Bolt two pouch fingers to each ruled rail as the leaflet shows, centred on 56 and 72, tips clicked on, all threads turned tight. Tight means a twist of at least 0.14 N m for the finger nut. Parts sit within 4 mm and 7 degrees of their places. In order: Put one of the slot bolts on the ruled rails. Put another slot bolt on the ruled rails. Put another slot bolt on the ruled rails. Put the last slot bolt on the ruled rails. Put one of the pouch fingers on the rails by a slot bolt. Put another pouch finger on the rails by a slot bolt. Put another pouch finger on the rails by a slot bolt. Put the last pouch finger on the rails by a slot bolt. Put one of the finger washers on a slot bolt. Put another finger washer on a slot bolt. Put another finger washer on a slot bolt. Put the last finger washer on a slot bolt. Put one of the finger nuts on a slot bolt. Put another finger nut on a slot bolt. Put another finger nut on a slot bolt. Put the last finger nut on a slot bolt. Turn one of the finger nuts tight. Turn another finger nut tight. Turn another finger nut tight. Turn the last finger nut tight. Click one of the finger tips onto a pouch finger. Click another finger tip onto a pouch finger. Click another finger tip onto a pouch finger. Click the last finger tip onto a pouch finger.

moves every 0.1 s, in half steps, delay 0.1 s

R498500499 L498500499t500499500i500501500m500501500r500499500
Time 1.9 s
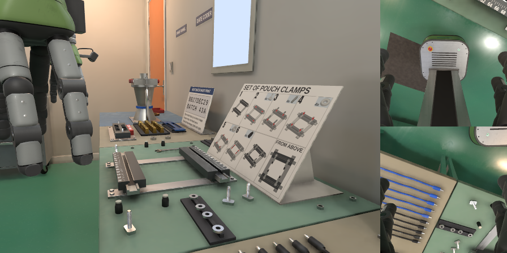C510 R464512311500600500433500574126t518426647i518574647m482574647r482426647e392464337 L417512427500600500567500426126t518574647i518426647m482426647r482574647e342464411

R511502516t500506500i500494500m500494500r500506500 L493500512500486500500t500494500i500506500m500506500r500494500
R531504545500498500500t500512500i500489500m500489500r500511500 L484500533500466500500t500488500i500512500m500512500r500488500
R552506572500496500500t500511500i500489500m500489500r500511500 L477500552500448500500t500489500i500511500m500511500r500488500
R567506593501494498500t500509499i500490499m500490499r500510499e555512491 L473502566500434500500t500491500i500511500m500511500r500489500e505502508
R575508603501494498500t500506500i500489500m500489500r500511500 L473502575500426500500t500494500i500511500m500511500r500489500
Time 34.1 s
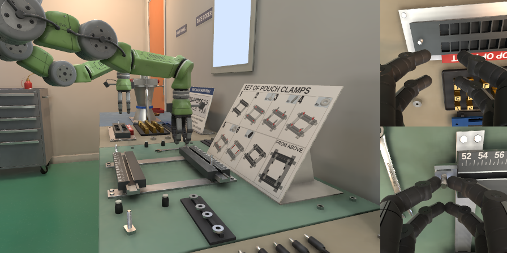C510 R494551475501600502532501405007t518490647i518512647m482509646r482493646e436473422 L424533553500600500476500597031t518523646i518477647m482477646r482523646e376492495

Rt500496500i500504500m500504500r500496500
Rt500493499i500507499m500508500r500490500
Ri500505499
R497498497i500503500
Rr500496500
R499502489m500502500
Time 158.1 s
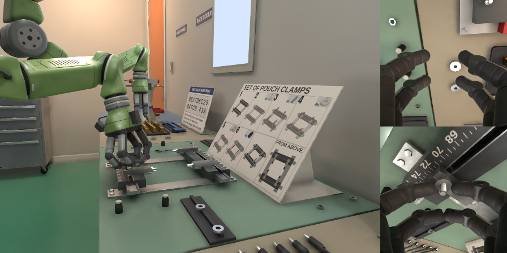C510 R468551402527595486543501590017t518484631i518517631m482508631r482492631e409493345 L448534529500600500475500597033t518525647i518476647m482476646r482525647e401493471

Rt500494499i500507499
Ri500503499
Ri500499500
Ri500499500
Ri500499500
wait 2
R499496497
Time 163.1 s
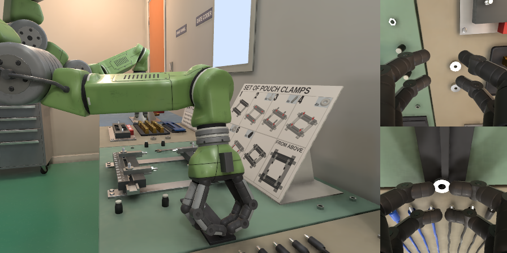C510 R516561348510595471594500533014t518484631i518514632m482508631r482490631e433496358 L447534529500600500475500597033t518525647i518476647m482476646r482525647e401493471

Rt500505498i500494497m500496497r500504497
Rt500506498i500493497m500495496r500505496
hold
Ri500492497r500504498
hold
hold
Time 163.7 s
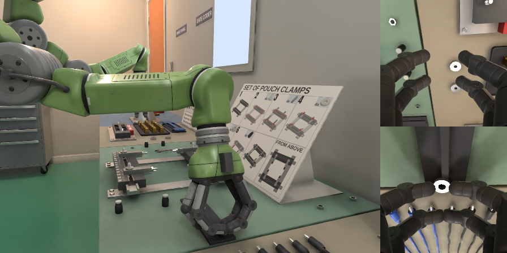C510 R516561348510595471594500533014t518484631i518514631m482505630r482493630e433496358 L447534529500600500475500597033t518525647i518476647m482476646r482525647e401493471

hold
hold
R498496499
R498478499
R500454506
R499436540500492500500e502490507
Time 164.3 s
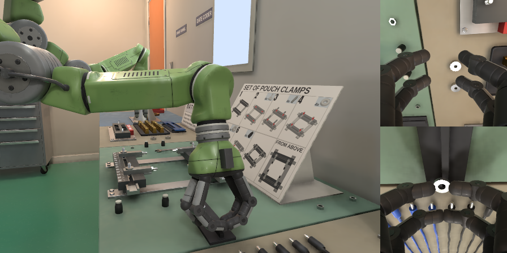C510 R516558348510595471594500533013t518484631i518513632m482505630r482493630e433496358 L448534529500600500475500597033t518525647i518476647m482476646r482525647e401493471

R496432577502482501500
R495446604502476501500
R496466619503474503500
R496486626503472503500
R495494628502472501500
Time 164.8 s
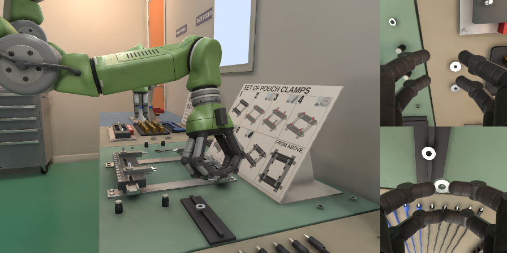C510 R515546368514595474588500548013t518484631i518513632m482505630r482493630e433492361 L447534529500600500475500597033t518525647i518476647m482476646r482525647e401493471

R495500628502474501500
R493500627502474501500
R493500627502474501500
R495498630502472501500
R495498630502474501500
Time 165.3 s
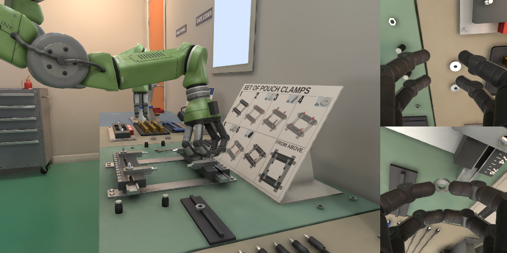C510 R515545405520596478572501569013t518484631i518513632m482505630r482493630e439490372 L448534529500600500475500597033t518525647i518476647m482476646r482525647e401493471

R493498627503474499500
R493498627503474499500
R493498627501472498500
R495498623501474498500
R494498612501476498500
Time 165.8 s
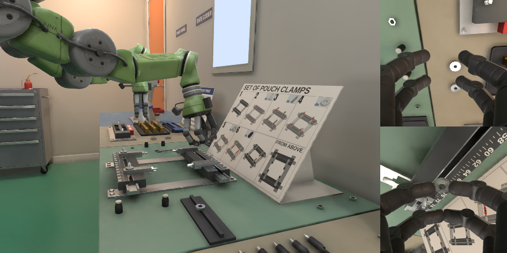C510 R513545439525595483554501584013t518484631i518513632m482505630r482493630e446484389 L448534529500600500475500597033t518525647i518476647m482476646r482525647e401493471

R495498587503482499500
R496498558503488499500
R499498527503492499500
R499498508
hold
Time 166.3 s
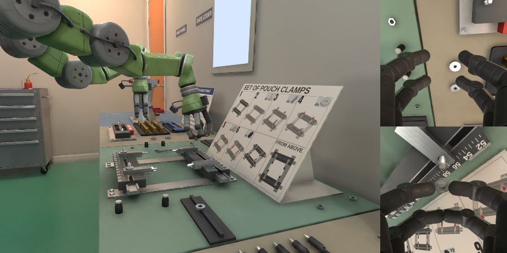C510 R513545457528595486543501590013t518484631i518513632m482505630r482493630e450478403 L448534529500600500475501597033t518525647i518476647m482476646r482525647e401493471

hold
hold
hold
R486502504499500502500
R475506510497500503500
R475506510497500503500
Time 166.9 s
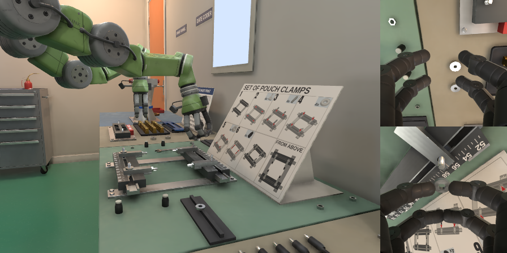C510 R512545457527595486543500590013t518484631i518513632m482505630r482493630e450478403 L448534529500600499475501597033t518525647i518476647m482476646r482525647e401493471

R483504507
R489502502499500502500
R496500499
R504502495
R507508492
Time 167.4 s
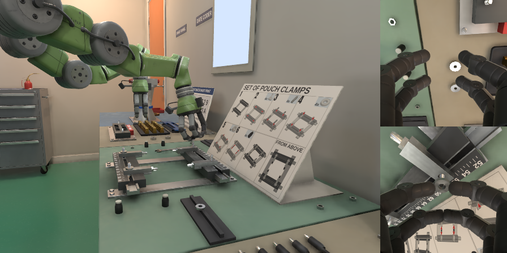C510 R508547459526595485543503590013t518484631i518513632m482505630r482493630e449477405 L447534529500600500475501597033t518525647i518476647m482476646r482525647e401493471

R505508493
R499508496
hold
hold
hold
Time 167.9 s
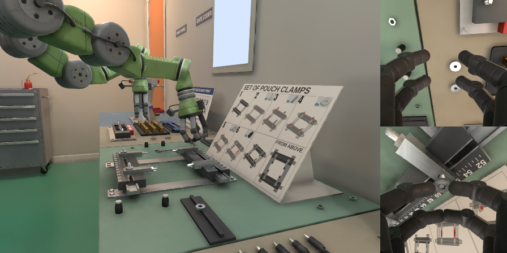C510 R509549458526595484543503590013t518484631i518513632m482505630r482493630e450478405 L448534529500600500475501597033t518525647i518476647m482476646r482525647e401493471

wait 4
R497508497
R497516497
R499514496
hold
hold
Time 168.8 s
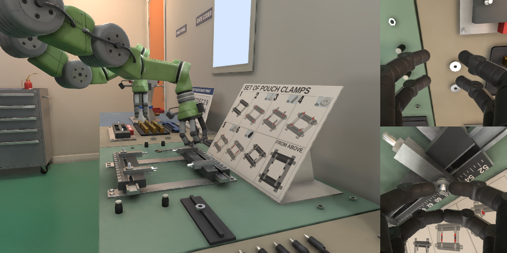C510 R509551458526595484543503590013t518484631i518513632m482505630r482493630e450478405 L447534529500600500475501597033t518525647i518476647m482476646r482525647e401493471

hold
Rt500502499i500496498m500498499r500502499
Rt500499500i500499500m500499500r500501500
Ri500501500m500501500r500499500
Rt500498500i500502500m500502500r500498500
Rt500497500i500504500m500505500r500495500
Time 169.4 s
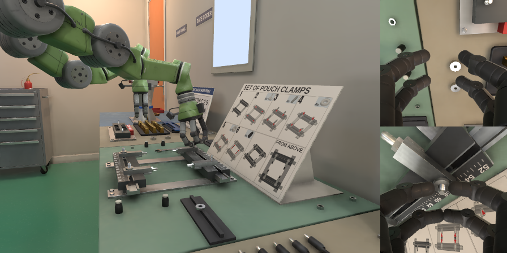C510 R509551458526595485543503590014t518483631i518513632m482506630r482493630e450478405 L447534529500600500475501597033t518525647i518476647m482476646r482525647e401493471

Rt500493499i500508499m500513500r500488500
Ri500508499m500514500r500487500
Rt500497499m500511500
hold
Rr500498501
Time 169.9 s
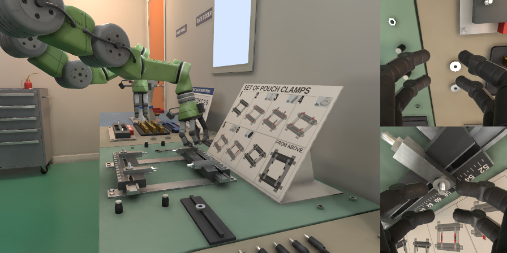C510 R509551458526595485543503590029t518476630i518522631m482520630r482480630e450478405 L447534529500600500475501597033t518525647i518476647m482476646r482525647e401493471

hold
Rt500501500
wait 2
R499488497e500502500
R499468496e499498497
R507456473500508500500e500502483
R522452431502518501500
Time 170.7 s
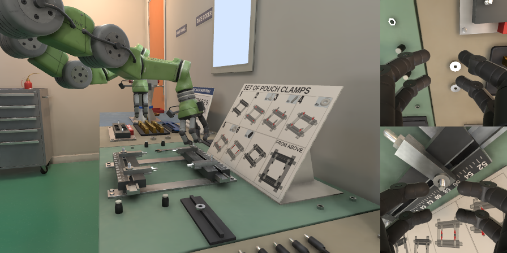C510 R509549458526595485543503590029t518478630i518523631m482522630r482478631e449479404 L447534529500600499475501597033t518525647i518476647m482476646r482525647e401493471

R534456398502524501500
R541456383502528501500
R540460376500530500500
R536466375500530500500
R524480373500532500500
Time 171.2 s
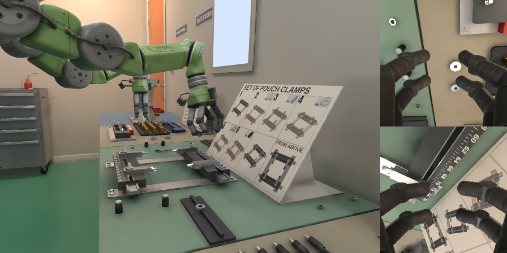C510 R518537434522596482561501579029t518478630i518523631m482522630r482478631e450481390 L448534529500600499475501597033t518525647i518476647m482476646r482525647e401493471

R511498368498534499500
R494518368498532499500
R480536372498530499500
R469548377498530499500
R466552380498530499500
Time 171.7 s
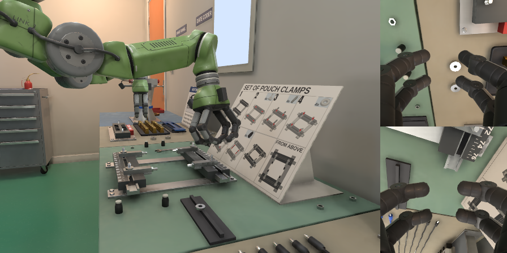C510 R519538401517596477580501559029t518478630i518523631m482522630r482478631e444485374 L447534529500600499475501597033t518525647i518476647m482476646r482525647e401493471

R467552384498530499500
R469550389496528499500
R473542408497524497500
R478532431497518497500
R486518457498510499500e485514488
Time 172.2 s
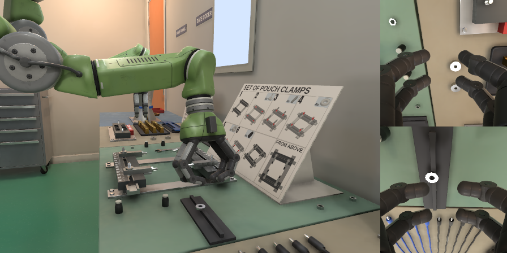C510 R511551372511595472593500537029t518478630i518523631m482522630r482478631e432492362 L447534529500600500475501597033t518525647i518476647m482476646r482525647e401493471

R494508481
hold
hold
R498498499
hold
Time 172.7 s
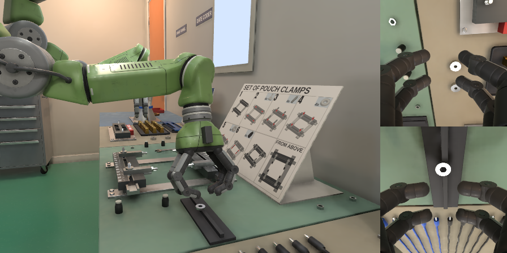C510 R509554367510595471594500533029t518478630i518523631m482522630r482478631e430494360 L448534529500600500475500597033t518525647i518476647m482476646r482525647e401493471

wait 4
R498500499
hold
R498500499
hold
hold
R497514501
R497530503
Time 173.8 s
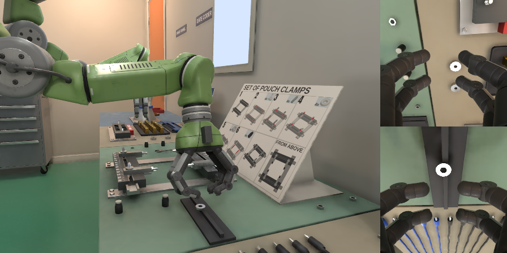C510 R509554367510595471594500533029t518478630i518523631m482522630r482478631e430494360 L448534529500600500475500597033t518525647i518476647m482476646r482525647e401493471

R499534504
R500528500
R498518499
hold
hold
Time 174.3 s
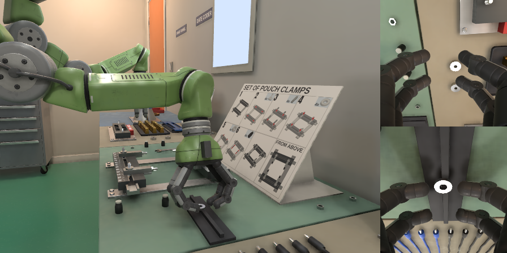C510 R509561367510595471594500533029t518478630i518523631m482522630r482478631e430495361 L448534529500600500475500597033t518525647i518476647m482476646r482525647e401493471

hold
Rt500505501i500495500m500495501r500505500
hold
Rt500504500i500495500m500495500r500505500
Rt500503500i500495500m500494500r500505500
Ri500495500m500494500r500505500
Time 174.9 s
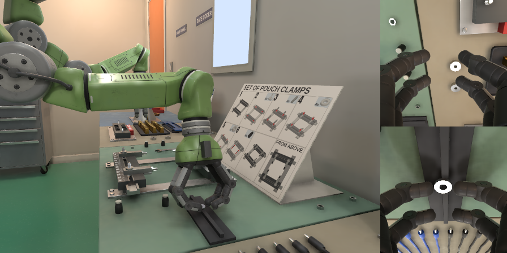C510 R509561367510595471594500533020t518482631i518518631m482518631r482482631e430495361 L448534529500600500475500597033t518525647i518476647m482476646r482525647e401493471

Rt500503500i500495500m500495500r500505500
Rt500503500i500495500m500494500r500505500
Rt500499500i500499500m500494500r500505500
Rm500494499r500505499
Rm500494499r500505500
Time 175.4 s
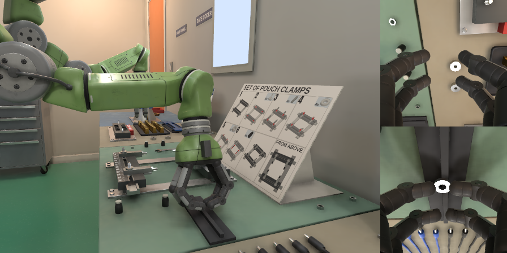C510 R509561367510595471594500533014t518484631i518514632m482510631r482489631e430495361 L447534529500600500475500597033t518525647i518476647m482476646r482525647e401493471

Rr500505500
Rt500504498i500495497m500497498r500503498
Rt500504499i500497499m500498499r500503499
Rt500503499i500499499r500502499
Rt500504498i500495497m500495497r500505497
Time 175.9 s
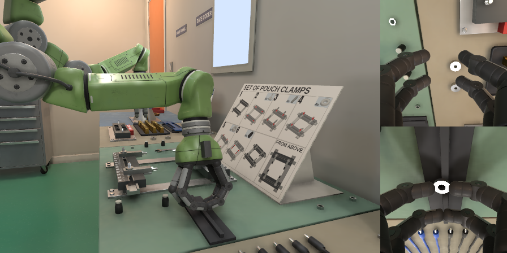C510 R509561367510595471594500533014t518484631i518514631m482506631r482493631e430495361 L448534529500600500475500597033t518525647i518476647m482476646r482525647e401493471

Rt500505497i500493496m500494496r500507496
Rt500505498
Rm500494497
Ri500493497
hold
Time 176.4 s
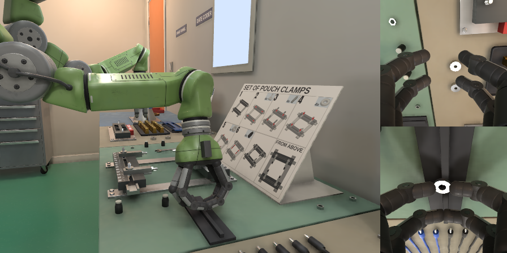C510 R509561367510595471594500533014t518485631i518514631m482505630r482494630e430495361 L448534529500600500475500597033t518525647i518476647m482476646r482525647e401493471

hold
hold
R499488497
R498470499
R503458520
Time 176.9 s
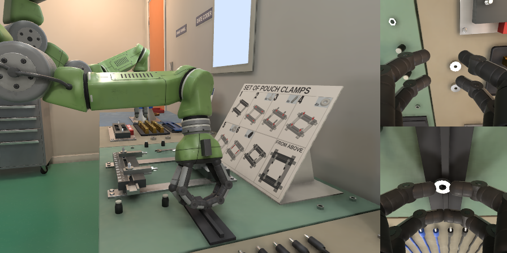C510 R509560367510595471594500533013t518485631i518514631m482505630r482494630e430495361 L448534529500600500475500597033t518525647i518476647m482476646r482525647e401493471

R512458555
R521464586
R525472602
R526476607
R525476609
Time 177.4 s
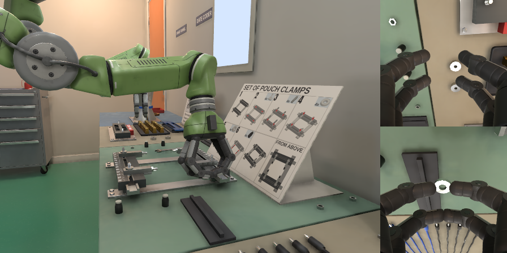C510 R514551386510595470594500533013t518485631i518514631m482505630r482494630e438491367 L448534529500600500475500597033t518525647i518476647m482476646r482525647e401493471

R525478604
R524478595
R519482579
R514486558
R507492534
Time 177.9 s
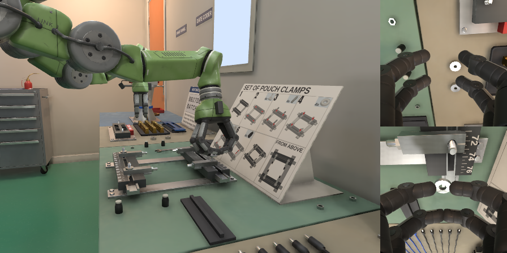C510 R520546411510595470594501533013t518485631i518514631m482505630r482494630e451482382 L448534529500600500475500597033t518525647i518476647m482476646r482525647e401493471

R502494513
hold
hold
hold
hold
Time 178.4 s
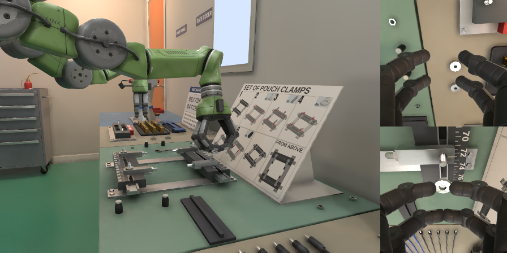C510 R521545414510595471594500533013t518485631i518514631m482505630r482494630e453481385 L447534529500600500475500597033t518525647i518476647m482476646r482525647e401493471

R495504513499500504500
R493510527497500509500
R492508529499500510500
R493506519499500508500
R495502509
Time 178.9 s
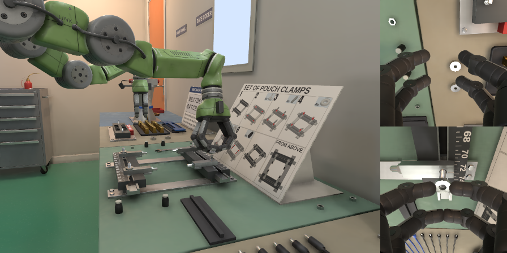C510 R519546419505595469594506533013t518485631i518514631m482505630r482494630e457478389 L448534529500600500475501597033t518525647i518476647m482476646r482525647e401493471

R498500499
R499504491
R500508487
R499510491
R499508497
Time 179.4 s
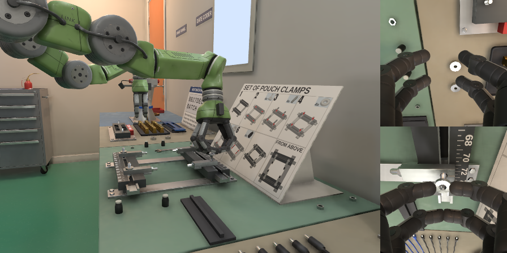C510 R519548419503595469594507533013t518485631i518514631m482505630r482494630e458478390 L447534529500600500475500597033t518525647i518476647m482476646r482525647e401493471

hold
hold
R499498497
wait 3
R499498497
hold
hold
R499508496
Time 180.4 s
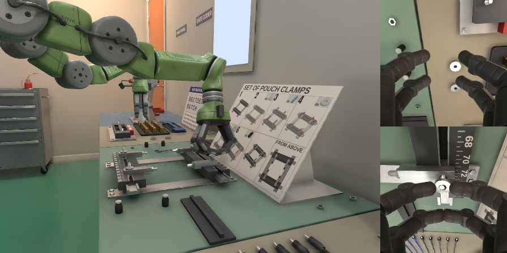C510 R519549419504595469594507533013t518485631i518514631m482505630r482494630e458478390 L448534529500600500475501597033t518525647i518476647m482476646r482525647e401493471

R499516496
R499514497
hold
hold
hold
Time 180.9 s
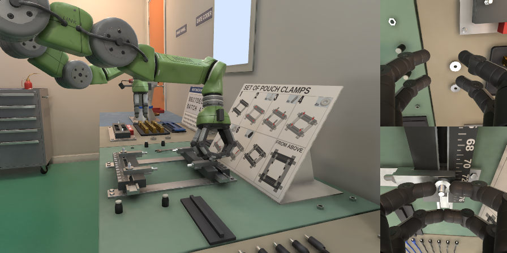C510 R519552419503595469594507533013t518485631i518514631m482505630r482494630e458479390 L448534529500600500475501597033t518525647i518476647m482476646r482525647e401493471

Rt500502499i500496499m500497499r500503499
Rt500500501i500499500m500499500r500501500
Rt500499500i500501500m500501500r500499500
Rt500498500i500502500m500502500r500498500
Rt500497499i500503499m500503499r500497499
Rt500493499i500508499m500512499r500489499
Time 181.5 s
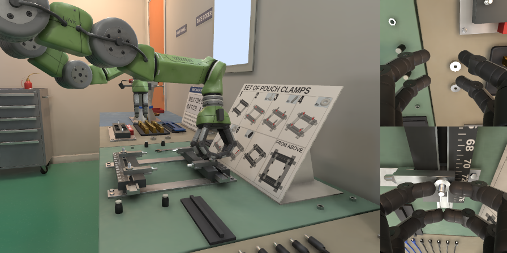C510 R519551419504595469594507533015t518484632i518515632m482507631r482492631e458479390 L447534529500600500475501597033t518525647i518476647m482476646r482525647e401493471

Rt500493500i500509500m500515500r500486500
Rt500496499i500506499
Ri500502499
hold
Rt500501500
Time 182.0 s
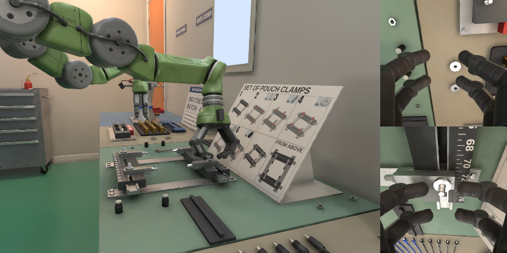C510 R519551419504595469594507533030t518477630i518523630m482522631r482478631e458479390 L447534529500600500475501597033t518525647i518476647m482476646r482525647e401493471

Ri500500501
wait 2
R499490497
R499476497
R487456493
R469438487e474494484
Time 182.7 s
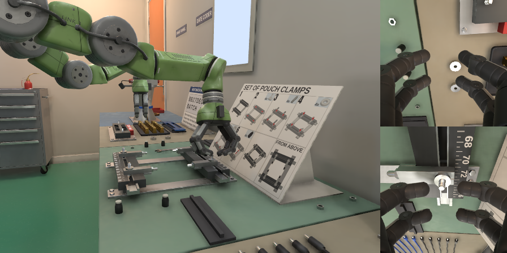C510 R519548419504595469594507533029t518478630i518523631m482522631r482478631e458478390 L448534529500600499475501597033t518525647i518476647m482476646r482525647e401493471

R450442480e458504475
R433470474e448510467 Le502498501
R431500473
R446516479
R469516487
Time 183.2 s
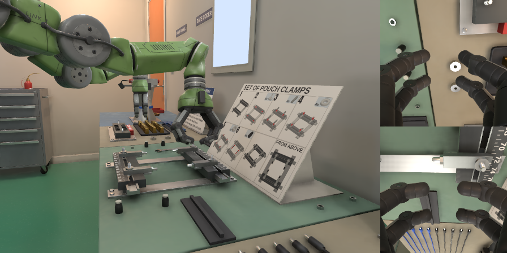C510 R505540414504595470594506533029t518478630i518523631m482522631r482478631e446480382 L447534529500600499475501597033t518525647i518476647m482476646r482525647e401493471

R487508493
hold
R499500497
hold
B503500500
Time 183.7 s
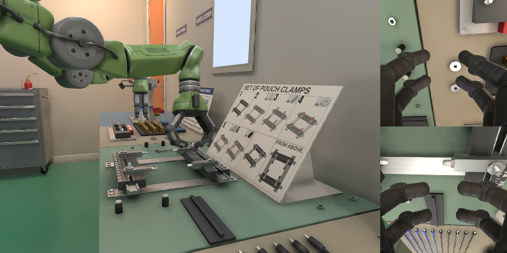C510 R503542413504595469594507533029t518478630i518523631m482522631r482478631e443481380 L448534529500600499475501597033t518525647i518476647m482476646r482525647e401493471

B513500500
B526500500
B537500500
B540500500
B536501499
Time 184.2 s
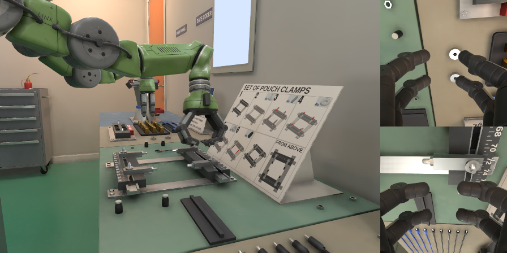C510 R513541416504595469594507533029t518478630i518523631m482522631r482478631e452481383 L457533532501600500475500597033t518525647i518476647m482476646r482525647e410493474

B525501499
B511500500
hold
hold
hold
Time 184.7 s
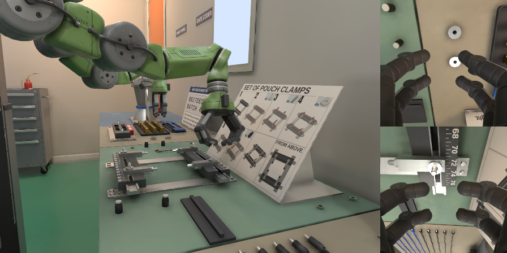C510 R521542419504595469594507533029t518478630i518523631m482522631r482478631e461481387 L466534536500600500475501597033t518525647i518476647m482476646r482525647e420493478

hold
hold
hold
hold
hold
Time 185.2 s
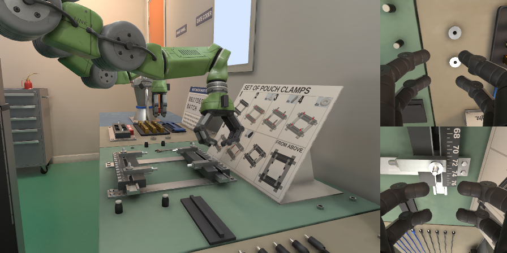C510 R522542420503595469594508533029t518478630i518523631m482522631r482478631e462481387 L467534536500600499475501597033t518525647i518476647m482476646r482525647e420493478

hold
hold
R490500467504484501500t500494500i500505500m500505500r500495500
R483502433509468505500t500489502i500511502m500511502r500489502
R476502398513450507500t500489504i500511504m500512504r500488504
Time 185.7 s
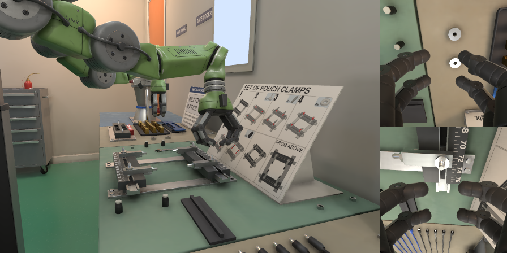C510 R521542417505595470593507537031t518477630i518524631m482523631r482477631e460482385 L466534536500600500475501597033t518525647i518476647m482476646r482525647e420493478

R478498382513440505500i500508503m500508503r500492503
R498500379512434502500t500497502
R528502389512430502500
R566504404511430500500
R596504415508430496500
